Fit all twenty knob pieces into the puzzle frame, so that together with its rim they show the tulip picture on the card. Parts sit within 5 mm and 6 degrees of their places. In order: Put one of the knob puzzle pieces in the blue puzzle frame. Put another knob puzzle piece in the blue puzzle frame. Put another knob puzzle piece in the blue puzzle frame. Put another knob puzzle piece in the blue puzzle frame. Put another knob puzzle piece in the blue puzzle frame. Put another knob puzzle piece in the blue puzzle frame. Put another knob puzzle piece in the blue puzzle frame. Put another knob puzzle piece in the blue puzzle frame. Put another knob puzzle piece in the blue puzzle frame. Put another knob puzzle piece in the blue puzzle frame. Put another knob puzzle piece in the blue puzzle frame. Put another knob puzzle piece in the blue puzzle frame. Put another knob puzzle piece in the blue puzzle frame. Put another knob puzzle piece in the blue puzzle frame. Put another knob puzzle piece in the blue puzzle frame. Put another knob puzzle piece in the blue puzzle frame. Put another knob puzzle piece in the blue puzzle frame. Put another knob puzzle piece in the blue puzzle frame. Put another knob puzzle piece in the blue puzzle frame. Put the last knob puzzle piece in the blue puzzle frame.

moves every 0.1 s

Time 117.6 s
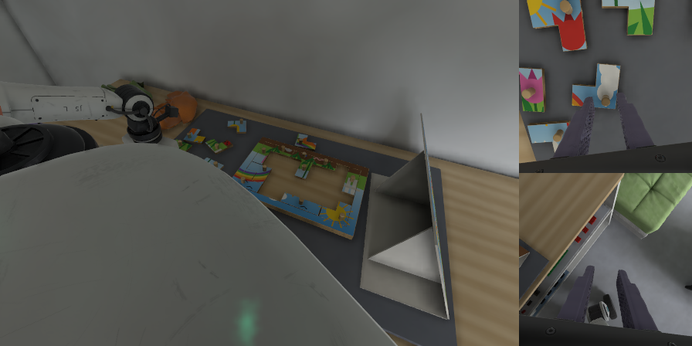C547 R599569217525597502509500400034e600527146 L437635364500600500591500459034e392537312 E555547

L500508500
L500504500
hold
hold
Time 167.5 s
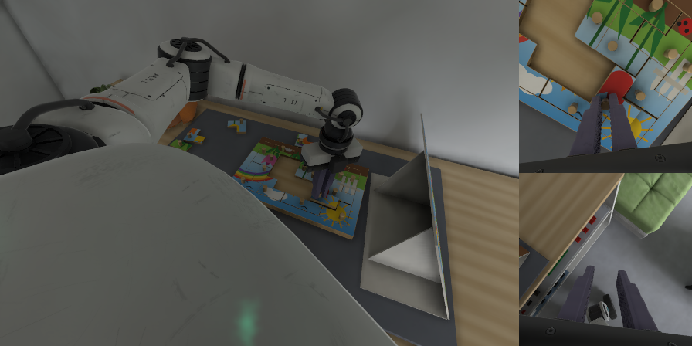C547 R599570217525597502509500400034e600527146 L542633354500600500596500527012e469547355 E555547

L500500500500499500500
hold
hold
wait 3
L500503501
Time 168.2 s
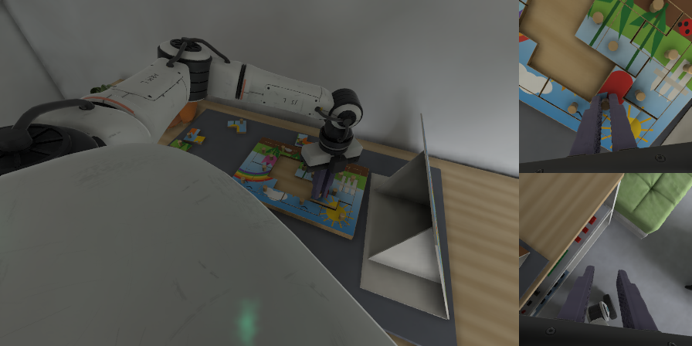C547 R599570217525597502509500400034e600527146 L542633354500600500596500527012e469547355 E555547

L500505501
L500505500
L500504499
L501503499
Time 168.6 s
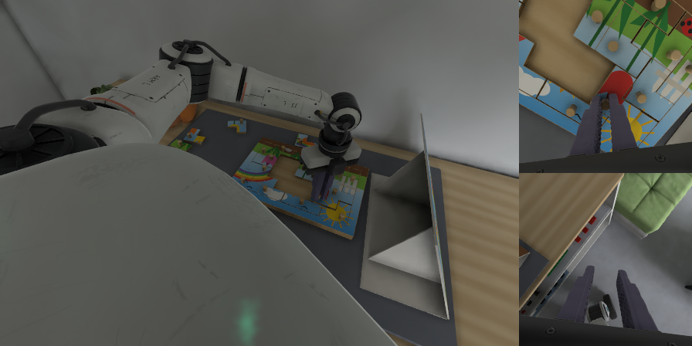C547 R599569217525597502509500400034e600527146 L542635354500600500596500527012e470548355 E555547

L501502499
hold
hold
L500500500500499500510
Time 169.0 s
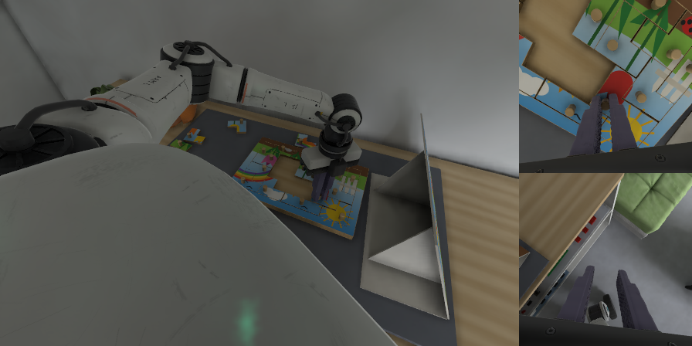C547 R599569217525597502509500400034e600527146 L542635354500600500596500528012e470548355 E555547

L500500500500499500509
L500500500500500500500
hold
hold
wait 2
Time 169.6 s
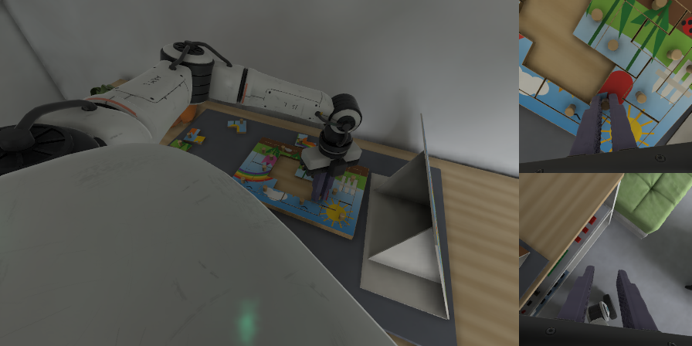C547 R599570217525597502509500400034e600527146 L542635354500600500596500528013e470548355 E555547

hold
hold
L500494500
L500485500
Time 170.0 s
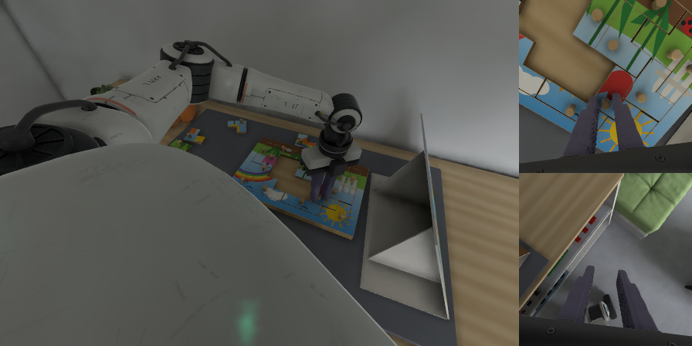C547 R599570217525597502509500400034e600527146 L542634354500600500596500528021e470548355 E555547

L495482503
L487485509501499500513
L475489517502499501500
L464492524502499501500
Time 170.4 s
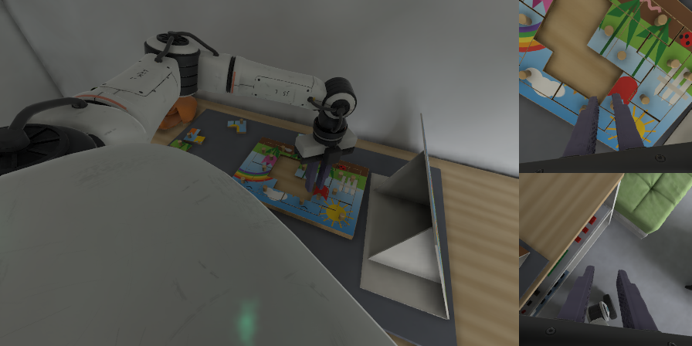C547 R599570217525597502509500400034e600527146 L536627358500600502596500529021e463545356 E555547

L456495530502498501500
L452498534503498501500
L450500535503498501500
L449500534503497502500
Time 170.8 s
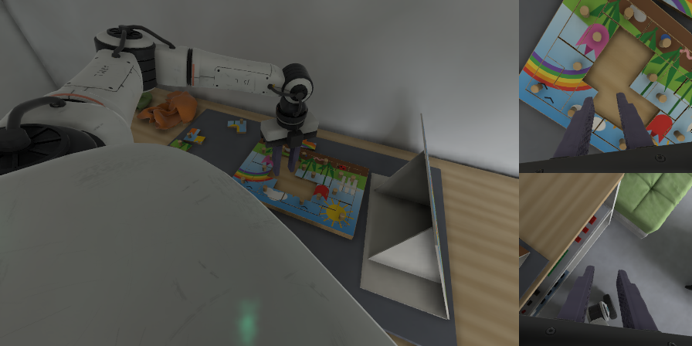C547 R599570217525597502509500400034e600527146 L516626373499600506595500532034e445542354 E555547

L449500534503497502500
L450500535504498501500
L449500535504498502500
L449500534503498502500
